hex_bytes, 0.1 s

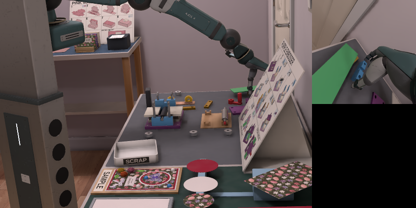R 359 564 1870, 3 99 -11, 100 -2 8, 56, tips 15 -2 124, 15 95 126, 6 43 74. Base. Camera 591, -2 30 95, 100 8 0

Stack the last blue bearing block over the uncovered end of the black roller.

8008008008008008007CE800800800800800800800800800800800800
